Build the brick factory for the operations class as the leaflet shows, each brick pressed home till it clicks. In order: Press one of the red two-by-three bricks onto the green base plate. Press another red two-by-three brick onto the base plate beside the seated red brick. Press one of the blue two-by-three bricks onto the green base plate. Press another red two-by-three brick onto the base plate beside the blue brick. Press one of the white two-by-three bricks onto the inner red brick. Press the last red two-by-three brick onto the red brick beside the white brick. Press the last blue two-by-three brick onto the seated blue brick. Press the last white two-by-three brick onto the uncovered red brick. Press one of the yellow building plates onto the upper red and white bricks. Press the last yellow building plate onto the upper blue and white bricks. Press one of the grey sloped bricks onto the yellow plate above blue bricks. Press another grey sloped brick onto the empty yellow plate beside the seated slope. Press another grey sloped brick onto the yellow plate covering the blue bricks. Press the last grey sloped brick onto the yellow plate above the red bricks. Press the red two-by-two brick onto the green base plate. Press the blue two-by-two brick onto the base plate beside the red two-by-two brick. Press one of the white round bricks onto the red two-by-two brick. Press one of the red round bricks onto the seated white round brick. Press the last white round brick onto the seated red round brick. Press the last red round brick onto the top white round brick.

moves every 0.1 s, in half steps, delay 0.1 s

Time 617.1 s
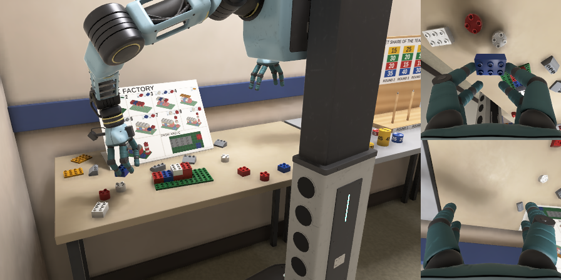C521 R556568575500600500416500445112t519434631i519566631m481566631r481434631e632522576 L438608474519598495523500597044t519529631i519469631m481478630r481522630e455511418

L524470523500598500500
L525472519500598500500
L526476517500598500500
L526478517500598500500
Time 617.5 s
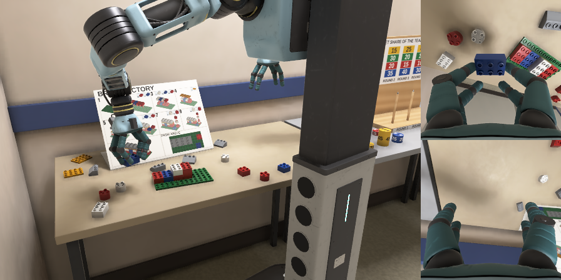C521 R556568575500600500416500445112t519434631i519566631m481566631r481434631e632522576 L442602478513598485575500567044t519529631i519469631m481478630r481522630e454513420

L528480516500598500500
L530480517500598500500
L530484517500598500500
L532488519500598500500
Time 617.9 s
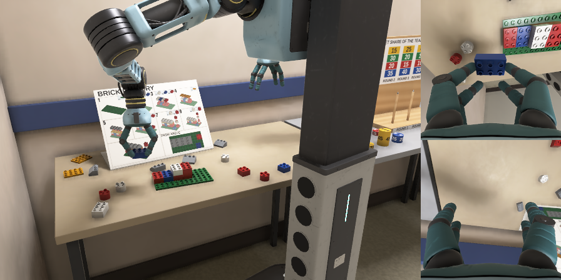C521 R556568575500600500416500445112t519434631i519566631m481566631r481434631e632522576 L446599481501598481599501511044t519529631i519469631m481478630r481522630e453513422

L533492520501598498500
L534500524501596498500
L533510526500596500500
L531522527500594500500
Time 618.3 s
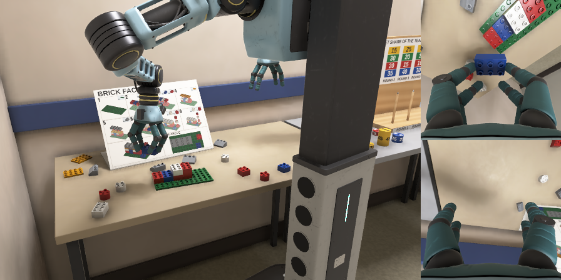C521 R556568575500600500416500445112t519434631i519566631m481566631r481434631e632522576 L452598485491598483588500453044t519529631i519469631m481478630r481522630e453515423

L529532527500588500500
L523544525500580500500
L520552522502568501500
L516558516502554501500
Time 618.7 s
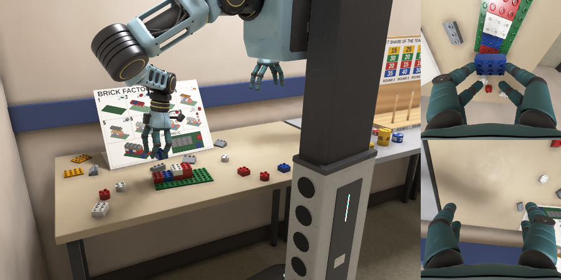C521 R556568575500600500416500445112t519434631i519566631m481566631r481434631e632522576 L456605490483598490551500414044t519529631i519469631m481478630r481522630e454521425

L509558510502540501500
L505550504500524500500
L504536501
L503520499
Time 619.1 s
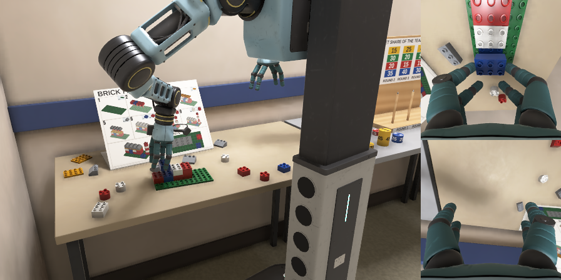C521 R556568575500600500416500445112t519434631i519566631m481566631r481434631e632522576 L458615492481598494530500405044t519529631i519469631m481478630r481522630e457527427

hold
hold
hold
L506502500t500493499i500512498m500504499r500497499
L510504501t500485496i500523493m500514495r500486495
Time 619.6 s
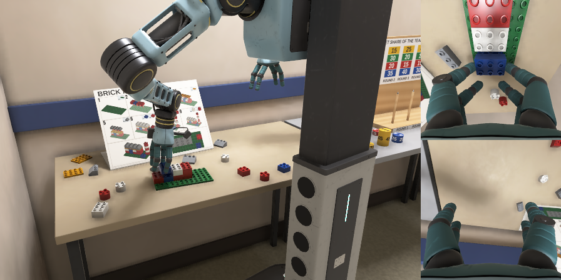C521 R556568575500600500416500445112t519434631i519566631m481566631r481434631e632522576 L458616492482598495530500405043t519529631i519469631m481478630r481522630e458528428

L510506501t500477493i500535487m500525489r500475489
L508506501t500476491i500537484m500524488r500476488
L506506500t500473491i500540483m500517491r500483491
L504506499t500474491m500512494r500488494
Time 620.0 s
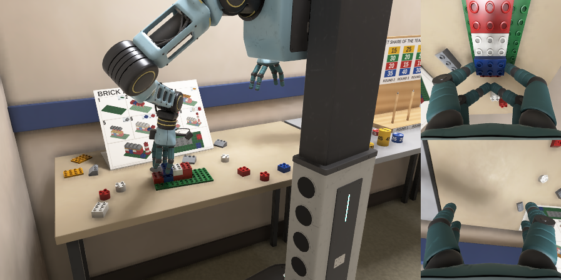C521 R556568575500600500416500445112t519434631i519566631m481566631r481434631e632522576 L459618493482598495530500405041t519527630i519470631m481495624r481506624e459530428

L501506498
L501506498
L501508498
L503510499
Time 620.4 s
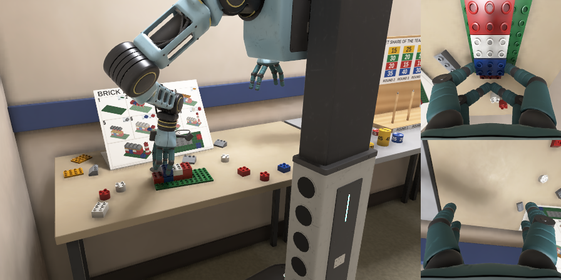C521 R556568575500600500416500445112t519434631i519566631m481566631r481434631e632522576 L459619493482598495530500405041t519527630i519470631m481495624r481506624e459530428

L503512499
L503516499
L501522498
L501524496
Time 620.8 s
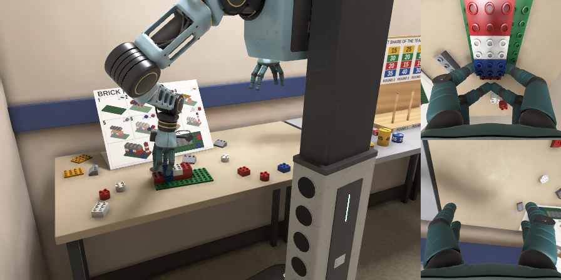C521 R557568575500600500416500445112t519434631i519566631m481566631r481434631e632522576 L459619493482598495530501405041t518527630i519470631m481495624r481506624e459530428

L501522496
hold
hold
hold
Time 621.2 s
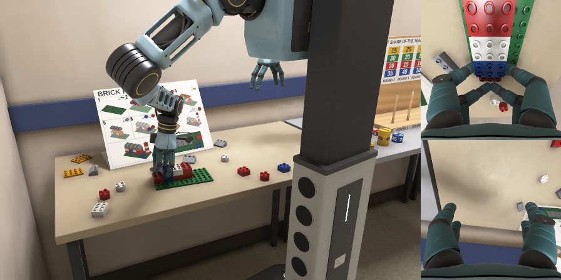C521 R557568575500600500416500445112t519434631i519566631m481566631r481434631e632522576 L459621493482598495530501405041t518527630i519470631m481495624r481506624e459531429

L501508498t500480495i500531490m500509496r500491496
L501500498t500493499i500511498m500503499r500497499
L501498498t500501500i500499500m500499500r500501500
L501498498t500503500i500497500m500497500r500503500
L501496498t500505500i500496500m500495500r500505500
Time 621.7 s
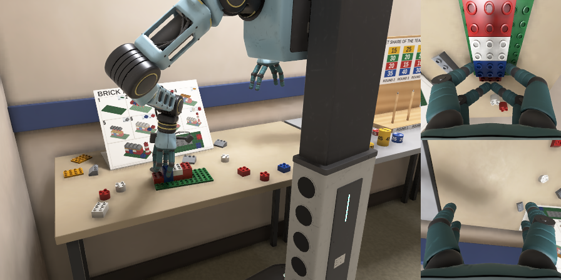C521 R556568575500600500416500445112t519434631i519566631m481566631r481434631e632522576 L459620493482598495530500405046t518529630i519468631m481493625r481508625e459531428

L501490498t500511500i500490500m500478504r500521504
L503478499t500509500m500476505r500524505
L501466498500498500500t500502501i500497500m500480505
L500452494500492500500t500499500i500502500m500487502r500513502
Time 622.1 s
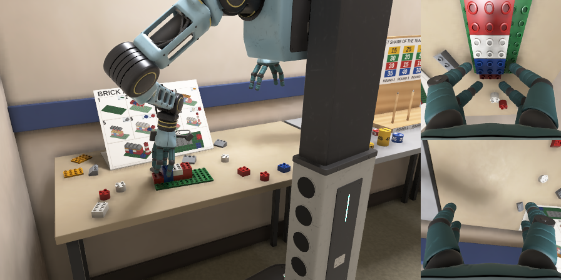C521 R556568575500600500416500445112t519434631i519566631m481566631r481434631e632522576 L459617493482598495530500405062t518538631i519460631m481471630r481529630e458529428

L494440487500482500500t500499500m500492501r500508501
L482434471501466498500r500505501
L473434455501450498500
L464442444501432498500
